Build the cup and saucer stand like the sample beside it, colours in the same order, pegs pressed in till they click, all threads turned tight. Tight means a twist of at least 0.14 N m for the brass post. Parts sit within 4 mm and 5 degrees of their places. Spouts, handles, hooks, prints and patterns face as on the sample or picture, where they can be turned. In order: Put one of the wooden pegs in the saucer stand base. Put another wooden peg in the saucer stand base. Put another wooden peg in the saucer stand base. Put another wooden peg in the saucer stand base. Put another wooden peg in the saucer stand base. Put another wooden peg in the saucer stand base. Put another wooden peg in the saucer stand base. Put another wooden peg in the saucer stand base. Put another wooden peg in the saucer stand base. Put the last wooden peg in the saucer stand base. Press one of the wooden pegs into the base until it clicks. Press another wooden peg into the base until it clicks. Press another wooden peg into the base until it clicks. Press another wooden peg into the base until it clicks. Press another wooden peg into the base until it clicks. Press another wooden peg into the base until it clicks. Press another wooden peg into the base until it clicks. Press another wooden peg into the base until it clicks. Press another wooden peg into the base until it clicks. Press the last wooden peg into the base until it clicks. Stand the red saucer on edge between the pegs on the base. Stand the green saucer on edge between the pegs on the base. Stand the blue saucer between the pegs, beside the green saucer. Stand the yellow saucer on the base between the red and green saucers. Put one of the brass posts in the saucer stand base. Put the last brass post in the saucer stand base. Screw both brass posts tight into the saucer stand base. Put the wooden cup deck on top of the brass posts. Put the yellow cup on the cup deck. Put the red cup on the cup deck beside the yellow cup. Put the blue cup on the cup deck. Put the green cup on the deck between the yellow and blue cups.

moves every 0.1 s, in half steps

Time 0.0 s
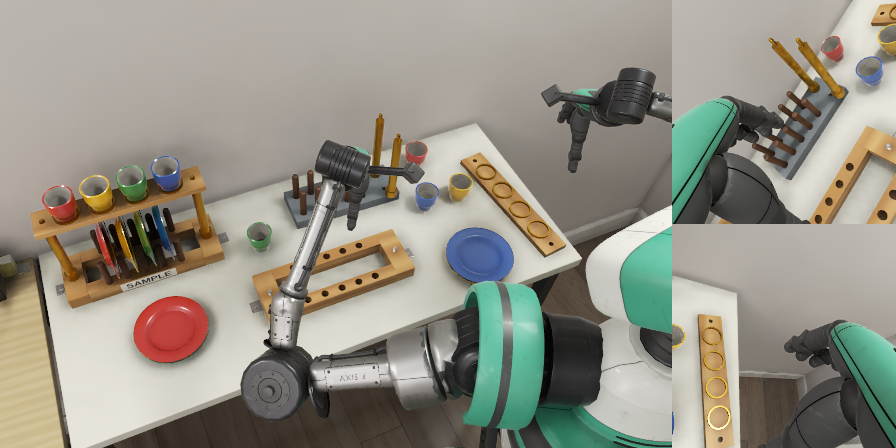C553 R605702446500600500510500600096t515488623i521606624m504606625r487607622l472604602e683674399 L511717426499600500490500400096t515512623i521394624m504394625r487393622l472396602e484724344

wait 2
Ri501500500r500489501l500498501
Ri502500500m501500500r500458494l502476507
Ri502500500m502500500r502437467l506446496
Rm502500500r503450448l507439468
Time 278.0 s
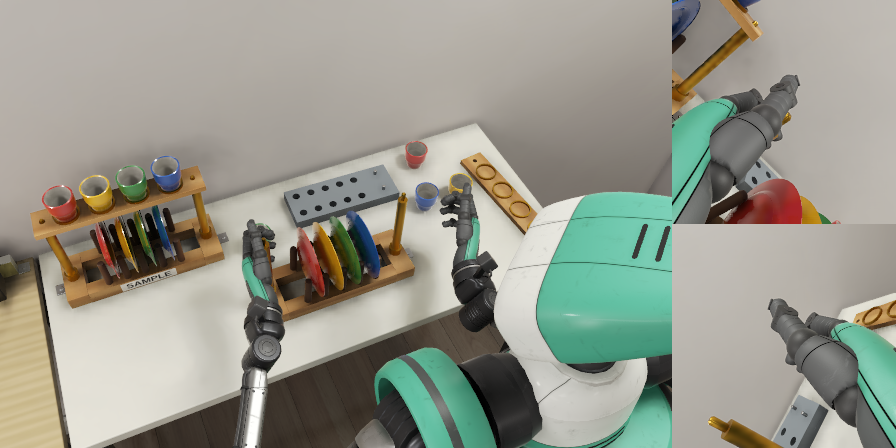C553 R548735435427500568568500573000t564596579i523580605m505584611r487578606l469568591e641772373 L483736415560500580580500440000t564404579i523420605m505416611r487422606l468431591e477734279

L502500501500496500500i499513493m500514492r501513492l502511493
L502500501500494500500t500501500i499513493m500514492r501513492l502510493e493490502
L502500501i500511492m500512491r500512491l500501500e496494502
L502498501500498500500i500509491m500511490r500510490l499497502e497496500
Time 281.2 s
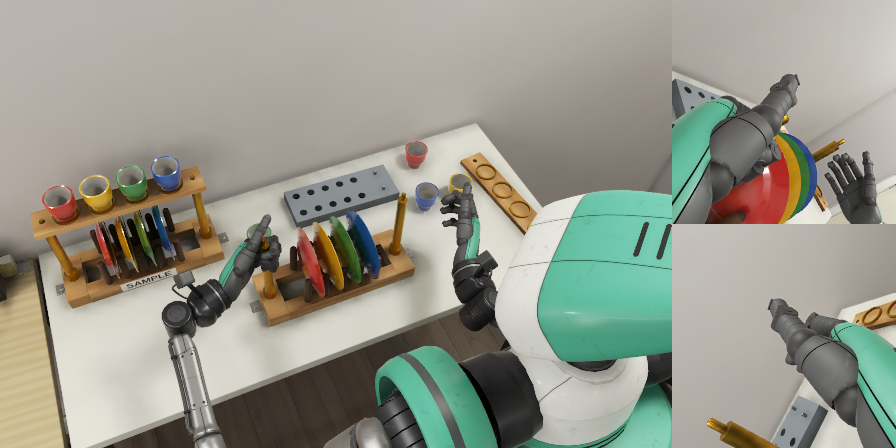C553 R549735435427500568568500573000t564596579i523580605m505584611r487578606l469568591e641772373 L485736406600499506506500400000t564404579i522453569m505452564r488453566l470447579e472743302

L489498484500536503500l500501498
L488498486502534504500i500500496
L490498487501522506500r500500497
Ll500501498
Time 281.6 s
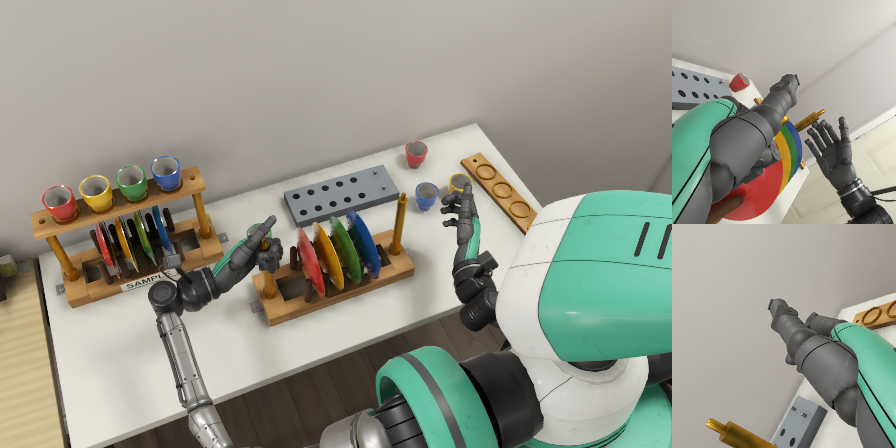C553 R549735435427500568568500573000t564596579i523580605m505584611r487578606l469568591e641772373 L484736403599498483483500401000t564404579i523454568m505452563r488454565l470448579e470743313

R498498496 Li500500496m500499496
Lr500500497
Li500500497m500499497
L490498493i500498507m500500509r500500508l500498503
Li500485528m500488535r500487530l499492508
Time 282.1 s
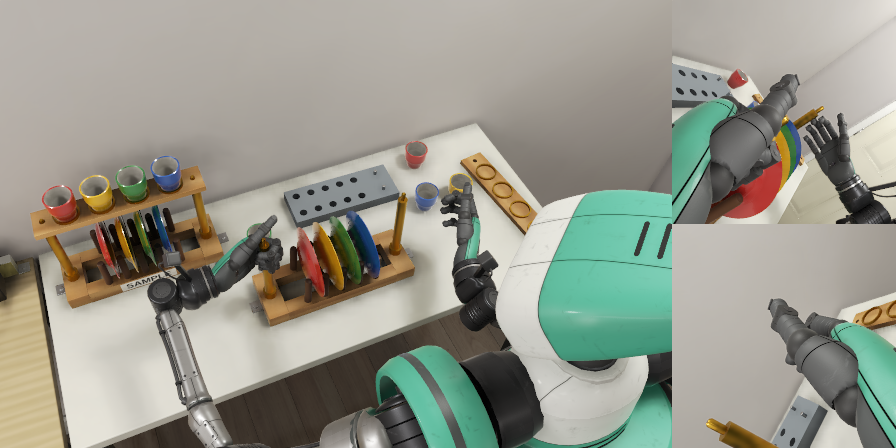C553 R549735435427500568568500573000t564596579i523580605m505584611r487578606l469568591e641772373 L484736403598499482482500402000t564404579i522454569m505453564r488455566l470448580e470743314

L492498494i500473533m500471544r499475536l498486510
Li501467527m500462536r499468529l498486508
Li501478512m500473516r499478513l499489505
Li501490504m500487504r499489504l499495502
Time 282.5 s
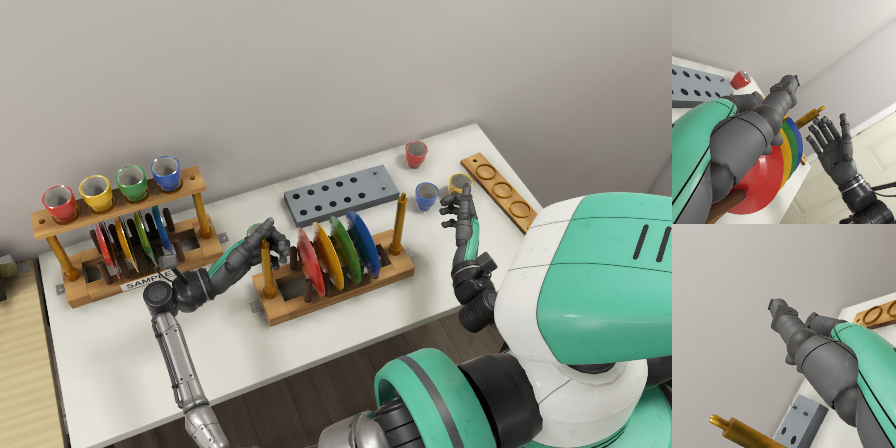C553 R548735434427500568568500573000t564596579i523580605m505584611r487578606l469568591e641772373 L483735402599500483483500401000t564404580i523422604m505419610r487425605l468432591e470742313

L502500501500500500500l500499500
Li500499500l500501500
hold
L500498500l500501500
L499500502
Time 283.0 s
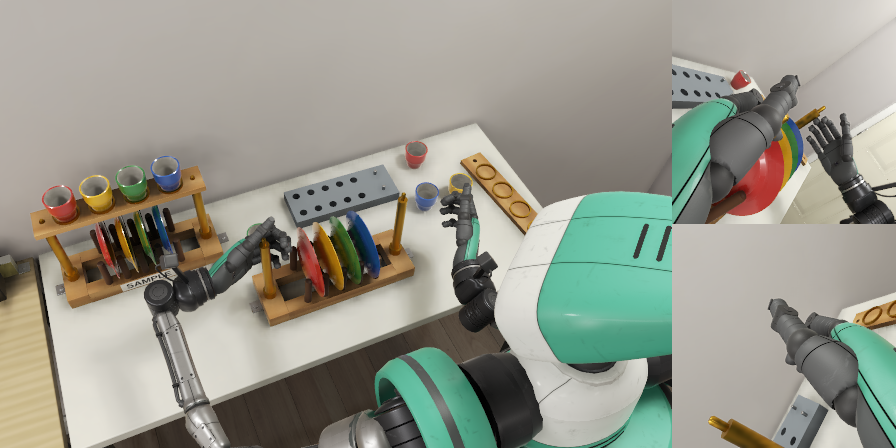C553 R548735434427500568568500573000t564596579i523580605m505584611r487578606l469568591e641772373 L483736403599500483483500401000t564405580i523420605m505416611r487422606l468431591e470742313

L496500502
L495500504
L491498508
L487500517
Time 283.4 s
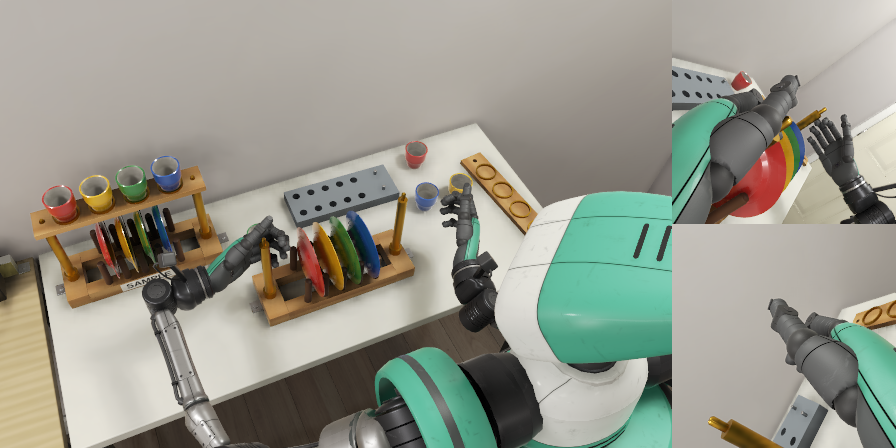C553 R548735435427500568568500573000t564596579i523580605m505584611r487578606l469568591e641772373 L482736403599500483483500401000t564405580i523420605m505416611r487422606l468431591e470742315

L479500527
L468500538
L459498547
L451498548
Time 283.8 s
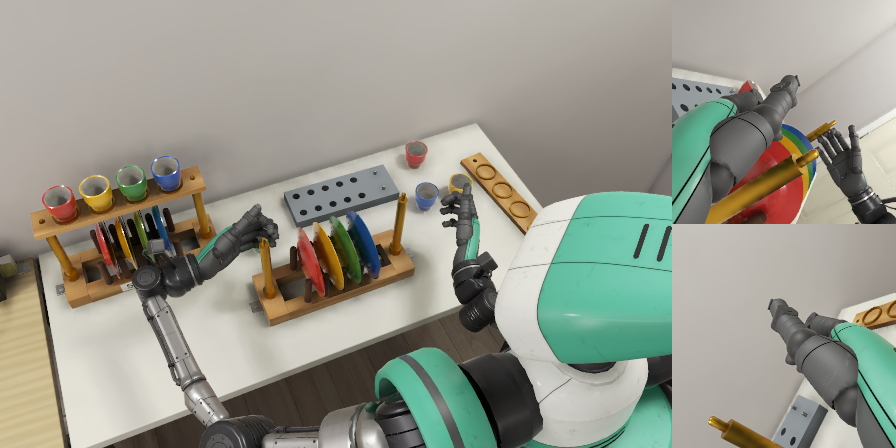C553 R548735434427500568568500573000t564596579i523580605m505584611r487578606l469568591e641772373 L475736411599500483483500401000t564405580i523420605m505416611r487422606l468431591e470741326

L446500544
L447500540
L456498534
L474498520
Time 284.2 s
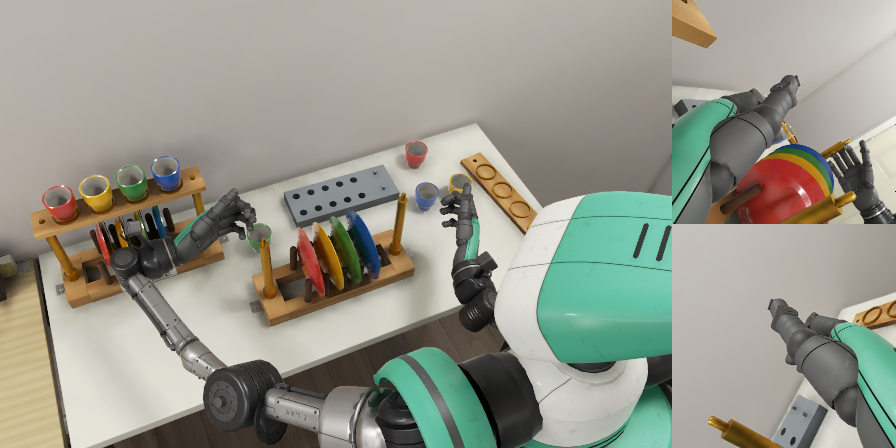C553 R548735435427500568568500573000t564596579i523580605m505584611r487578606l469568591e641772373 L464735419599499483483500401000t564405580i523420605m505416611r487422606l468431591e470732344

hold
hold
L500498500502500501500
hold
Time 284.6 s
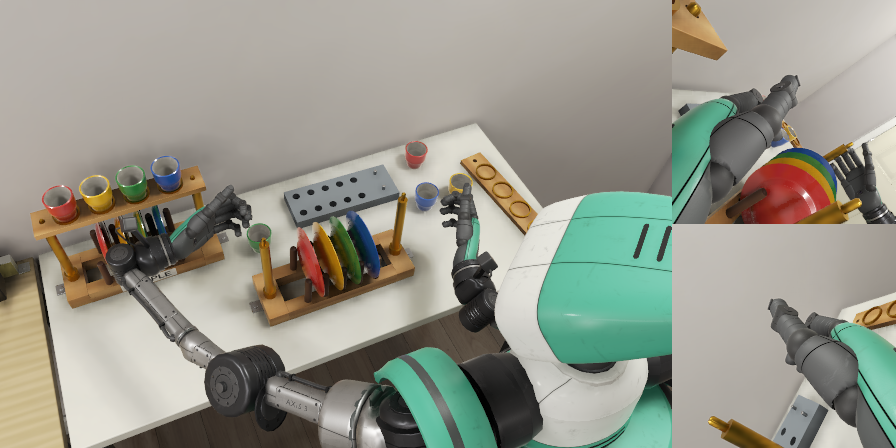C553 R548735434427500568568500573000t564596579i523580605m505584611r487578606l469568591e641772373 L463735420599500483483500401000t564405580i523420605m505416611r487422606l468431591e471730347

hold
hold
Rt507491506i500503506m500501501
Rt512464524i500510516m500506506r500489496l500496499
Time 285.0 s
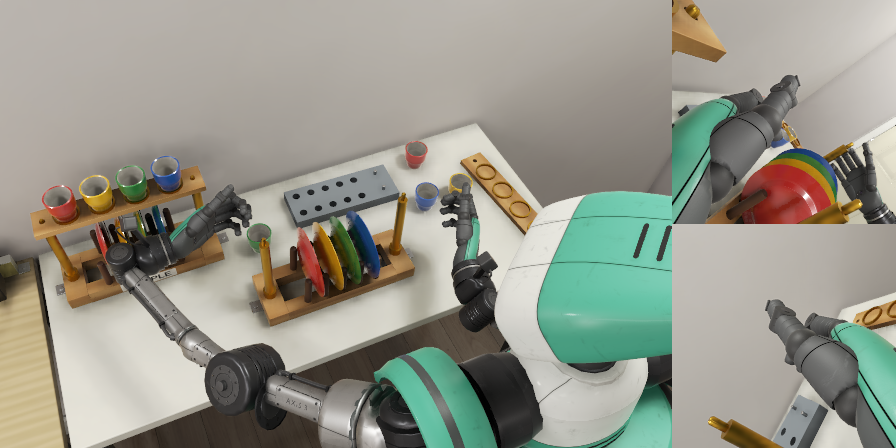C553 R548735435427500568568500573000t568591583i523583609m505585612r487578606l469568591e641772373 L463735420598500483483500402000t564405580i523420605m505416611r487422606l468431591e471730347

Rt496433539i500520518m500510509r501473484l502488495
Rt458413538i501521511m501517511r502467470l507475484
Rt442428521i500512503m501516508r503476470l509476474
Rt458457505i500504500r502489480l510484478
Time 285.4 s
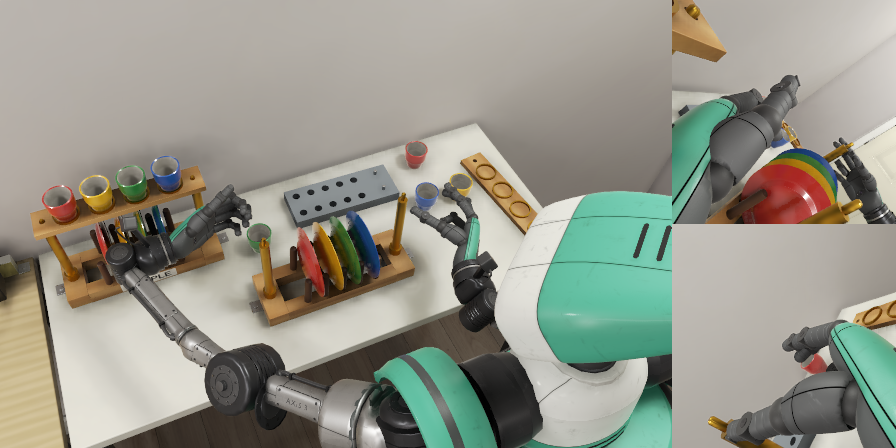C553 R548735435427500568568500573081t538507626i524606624m506602624r489544578l474544575e641772373 L463735420599500483483500401000t564405580i523420605m505416611r487422606l468431591e471730347

Rt482480497r501497491l506496487
Rt492492498r500499494l502499494
Rr500499496l500500496
R505502504497500498500t496505501i500496501m500495500
